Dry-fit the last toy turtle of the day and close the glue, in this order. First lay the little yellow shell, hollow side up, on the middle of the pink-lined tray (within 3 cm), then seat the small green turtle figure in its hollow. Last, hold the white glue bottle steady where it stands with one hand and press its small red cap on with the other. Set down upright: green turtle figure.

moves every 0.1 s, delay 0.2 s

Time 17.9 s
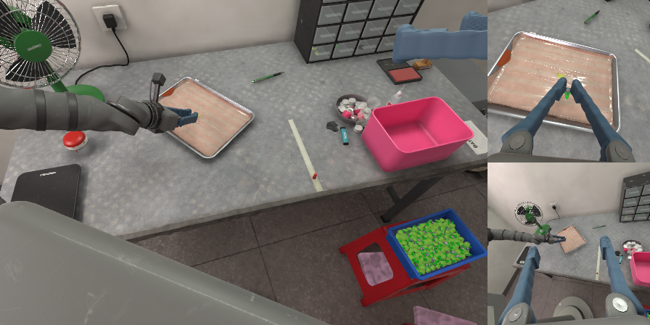C556 R553541320444543571582518554124e643571248 L459651394541566563584500445009e376563312

L498501501
hold
hold
L504500507
L509500514500499500500
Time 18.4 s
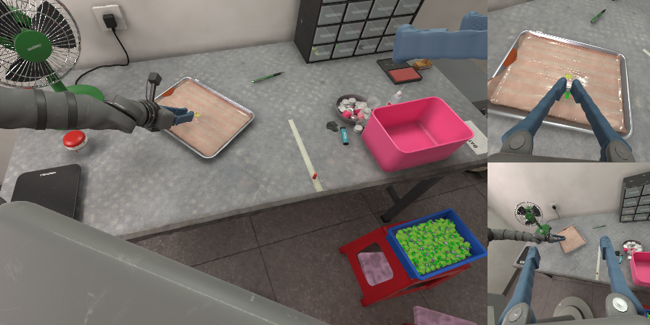C556 R553541320444543571582518554124e643571248 L456653397541566563584500446009e376563312

L516501523
L517502527500498500500
L516506523
L510509516
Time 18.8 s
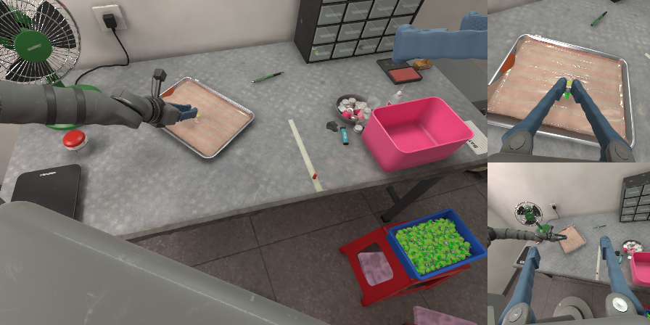C556 R553541320444543571582518554124e643571248 L459653402541566563584500446009e379564315

L505510508
L502509503
hold
L500503500500500500522
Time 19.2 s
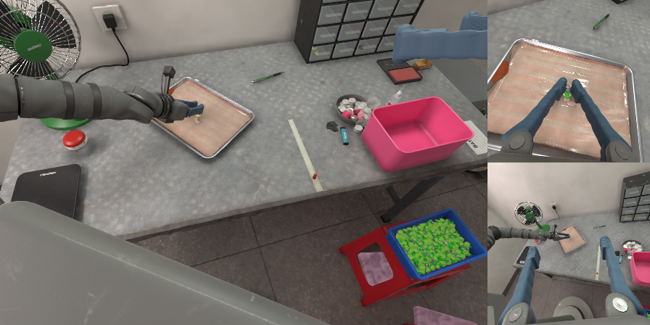C556 R553541320444543571582518554124e643571248 L463656407540566564585500447009e384566320

hold
hold
hold
hold
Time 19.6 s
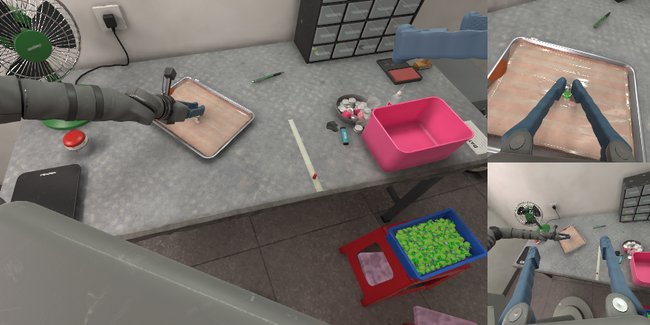C556 R553541320444543571582518554124e643571248 L463657407540566564585500447021e385567321

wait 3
R504505505499501500460 L500492500
R510512512499503499460 L501482499
R519522523498505498460 L505469496
R526530531497507497500 L512463490500501500500e493479498
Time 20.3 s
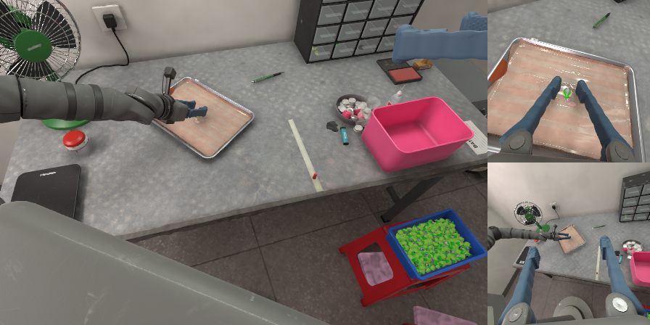C556 R554541321445543571583518553124e643571248 L463656407540566564585500447031e385567321

R531537537496509497460 L527470480500502500500e497486501
R533540540496510496460 L540482470501503500500e504497504
R534542542496510496463 L550494462500503500500
R535542543496510496500 L553499460500504499500
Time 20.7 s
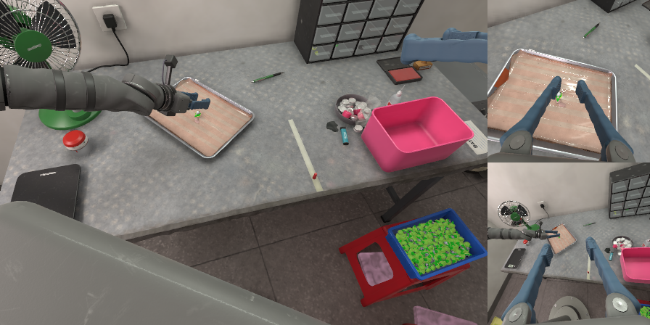C556 R563552332452548574587517546065e643575245 L468645403541566563584500446031e382561320

R535543542496511496500 L553501459500504499500
R535542542496511496500 L554501459501504499500
R535542542496511496500 L554502459501504500500
R536542542495510496500 L554502459501504500500
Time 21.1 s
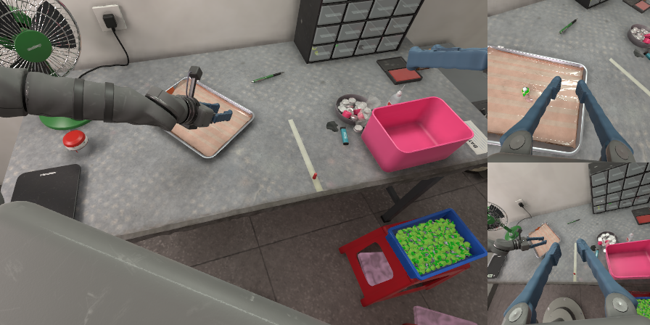C556 R574567347463553576593515534034e642578244 L487644389544565562582500442031e387564323

R535542543496510496500 L553502459500504500500
R535542542496511496500 L553501458500504499500
R535542542496511496500 L553501459500504499500e540520517
R535541542496511496500 L554501459
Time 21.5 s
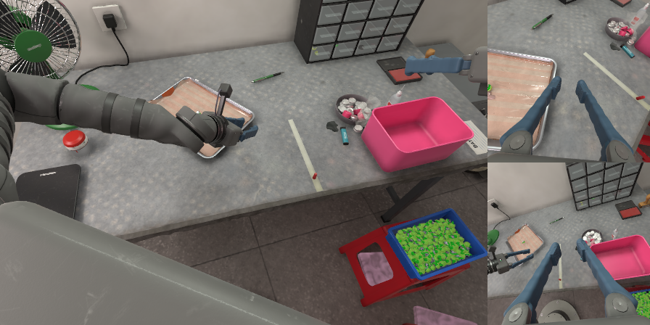C556 R586581362474559576597513523034e640582247 L506645376546565560579500439031e396571329

R535541543496510496500 L554502459500504500500
R535541543496511496500 L554502458500504500500
R535541542496511496500 L553502459501504500500
R535541542496511496500 L553503460501504499500
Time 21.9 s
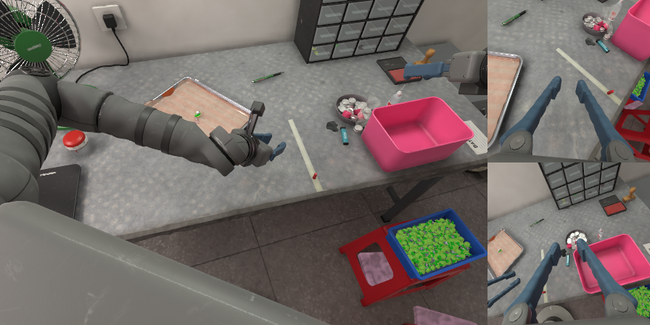C556 R598596377486564575599510511034e635585254 L524645361549565558576500435031e411579335

R535541542496510496500 L551508464
R534541542496510496500e478498532 L546512470500503499500
R533542542496510496500e479491534 L534517481
R532541542497510496500e476487537 L520517492
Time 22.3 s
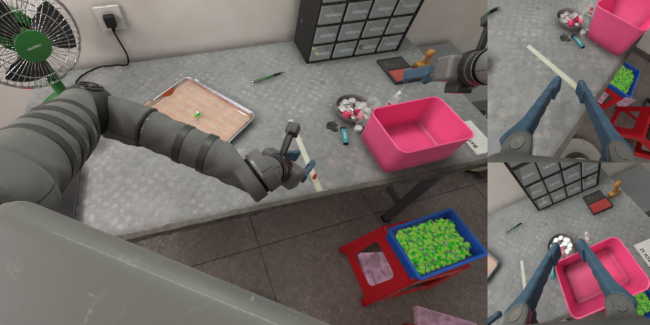C556 R610611391497569573600506498034e629586263 L543647348552564557574500432031e429588337

R528540541498509496500e470489539 L509513499500501500500
R523538539498507497500e466488539
R515531531e468490533
R509522522
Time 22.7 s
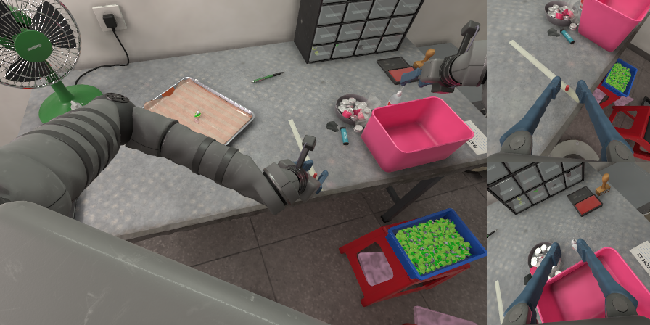C556 R621626406508572569599501488034e620583276 L550652345553564556573500431031e438593335

R504512512
hold
hold
hold
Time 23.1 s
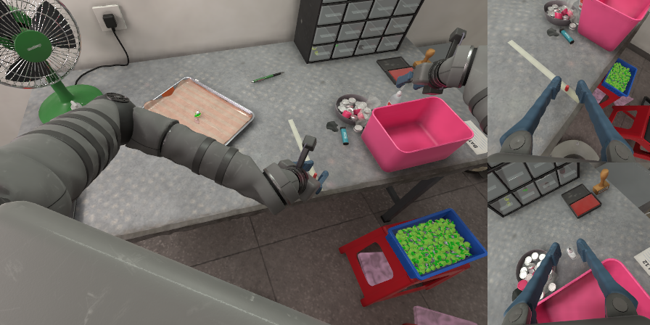C556 R624633413510572568599500485034e611580285 L550653345553564556572500431031e438593335

hold
hold
R500505502500500500494 L501505501
R500510504 L502510503
R500516506 L503514504
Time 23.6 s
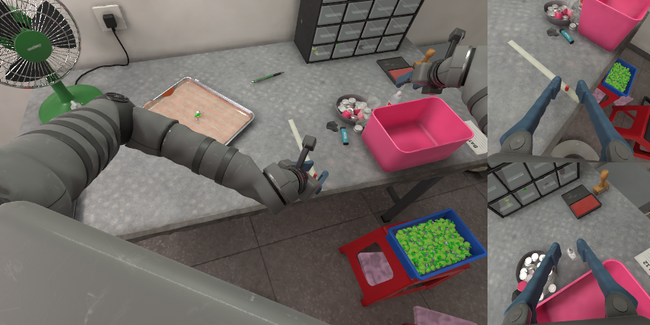C556 R624633413510572569599500485034e610580285 L550653345553564556572500431031e438593335

R500519507 L504516504
R501520507 L504515503
R501519506 L503513503
R501515504 L502508503
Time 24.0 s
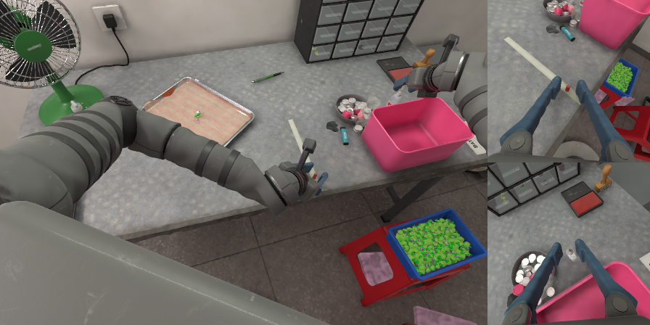C556 R624639415510572568599500485028e606581288 L551657347553564556572500431031e439595335

R501512501
hold
hold
L500500500
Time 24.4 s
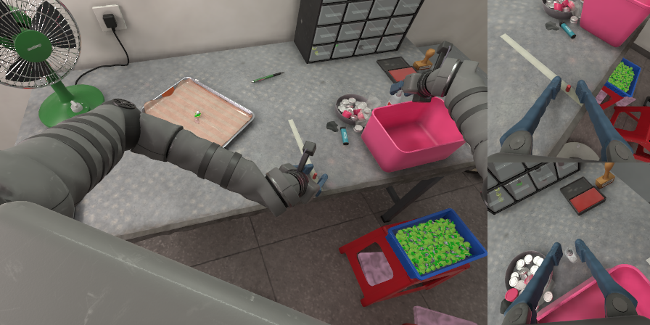C556 R624644416510572569599500485028e600580292 L552660347553564556572500431031e440596334

R500500500500501500482 L500500500500500500468
hold
hold
R500500500
hold
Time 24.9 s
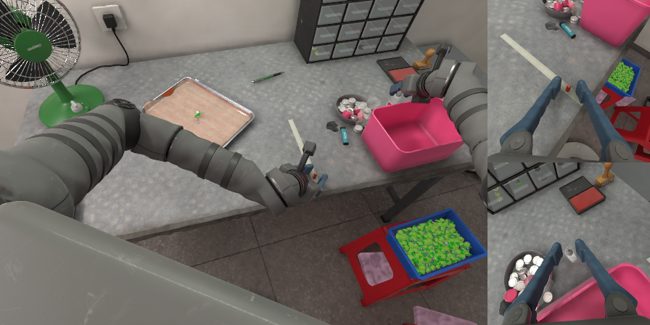C556 R624644416511572569599500484028e599580292 L552660347553564556572500431029e440596334

hold
hold
hold
hold
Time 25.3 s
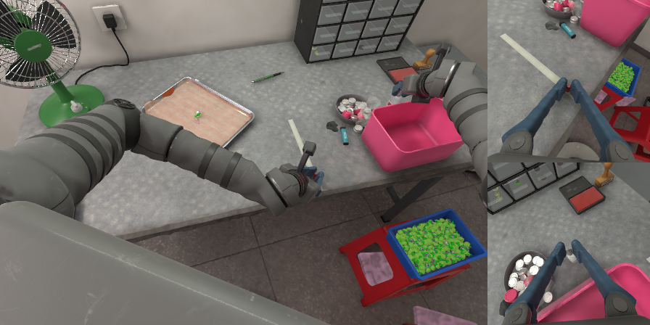C556 R624644416511572568599500484013e599580292 L552660347553564556572500431007e440596334

R500500500500500500497
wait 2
R499493500 L500492500
R497484500 L499483501
R496472499 L498471505e496483510
R494464497500499500500 L495465511
R487460496 L491465520
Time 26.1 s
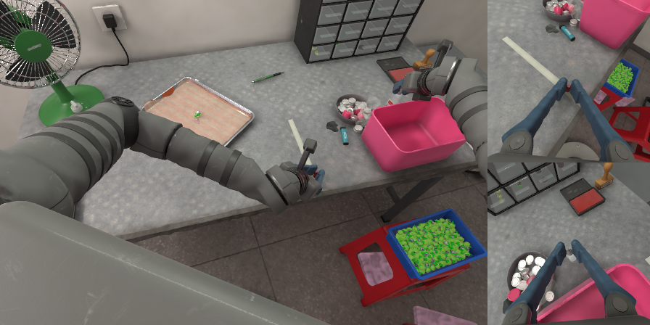C556 R624641416511572568599500484012e601580291 L552657348553564556572500431007e440595334

R479461493500498500500 L488469528
R467469491500497500500 L485474536500499500500
R457478488500495500500e519496488 L484478540
R449487486500494500500e515499489 L482480542
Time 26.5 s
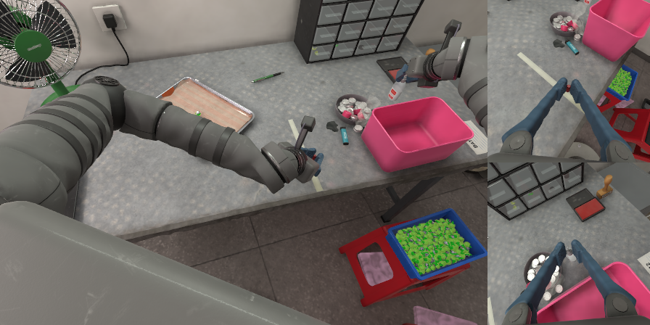C556 R619628415510572569599500485012e609578287 L549645355553564556572500431007e436586339

R444494485500494500500e510501491 L481481542
R443498483500494501500 L481481542
R442501482499494501500 L482481542500499500500
R444502480499494501500e504502496 L482482542
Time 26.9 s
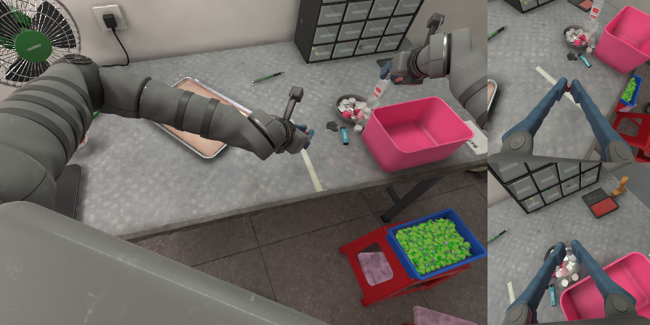C556 R601623410506571570600499492012e615578283 L542638369553564556573500431007e428577341

R444504479499493500500e504498498 L483482540
R445506477500493500500e503500498 L485485533
R446507476500494500500 L489489524
R448510476500494501500 L494494514
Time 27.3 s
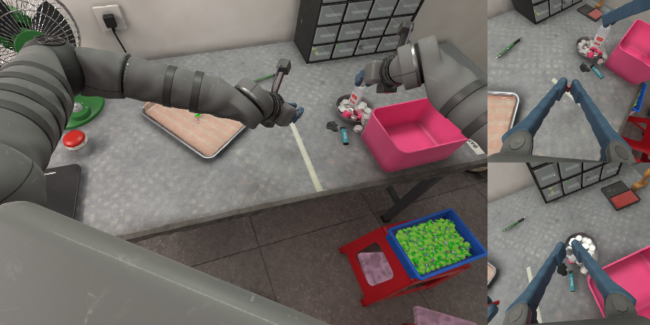C556 R582624402501572570600499499012e616579281 L536632383552564557573500432007e422569342

R452514478499495501500
R461522482499496500500
R470528487500497500500
R481534492500498500500e494511499
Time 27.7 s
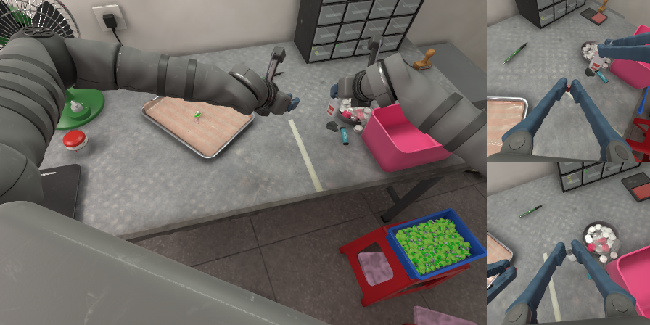C556 R565628394496572570600500505012e616581281 L534630388552564557573500432007e420566342

R489534495e496504501
R495528498e498499502 L500500500
R497521498e498499502
R499515499e499500501
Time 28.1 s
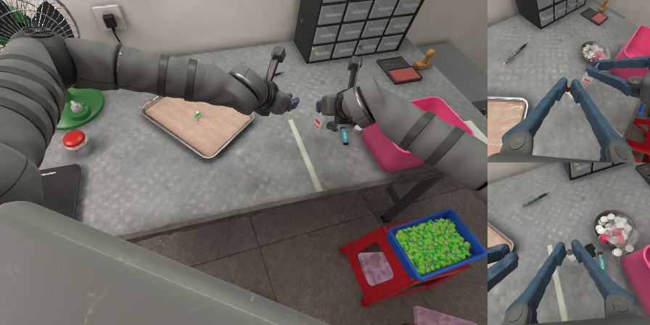C556 R558639391495572569600500507012e613585281 L534630388552564557573500432007e420566342

R500510500e499500501
R500506500
hold
hold
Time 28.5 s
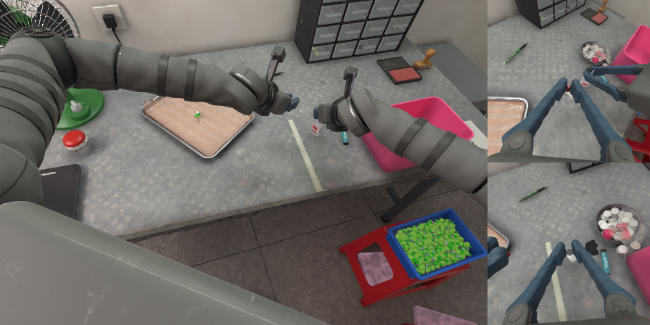C556 R558644391495572569600500507012e612585281 L534630388552564557573500432007e420566342

R499501500500500500534
hold
hold
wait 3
R501500500500499500500 L501500500
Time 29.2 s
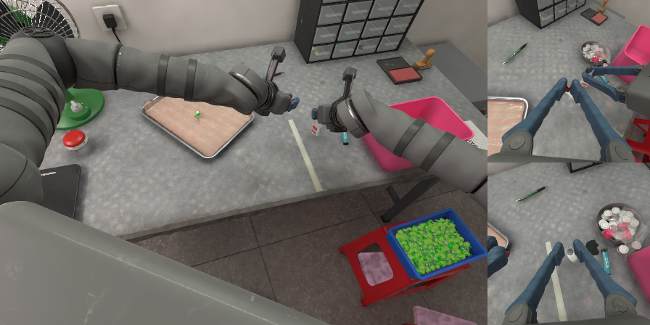C556 R557645391495572569600500507031e612586281 L534630388552564557573500432007e420566342

R500504500501495501500 L508500501
R501509499503491501500 L517500501
R500515499505485502500 L527500502
R500518498506481502500 L533499502
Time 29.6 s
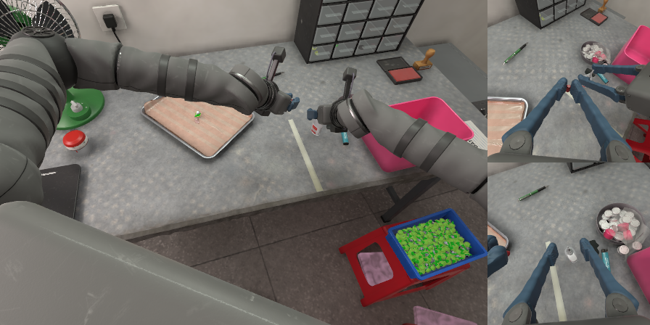C556 R557645391494572570600500509046e613586281 L534630388552564557573500432007e420566342

R500520498507479502500 L536499503
R499520497507478502500 L536499503
R500518498506481502500 L534500503
R501513499505485502500 L531501502
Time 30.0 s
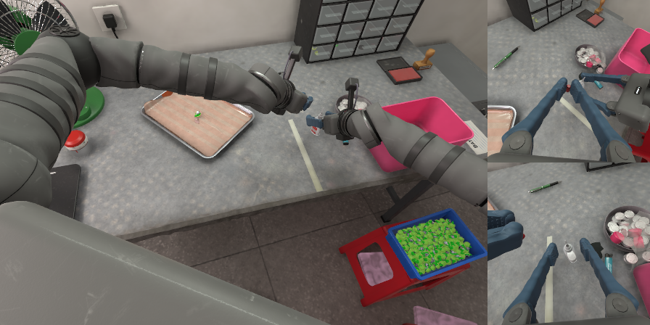C556 R557651391478567571596500529046e616589276 L545630389552564556573500432007e430567344

R501508500 L526502502
R501504499502496501500 L520503501
L513502501
hold
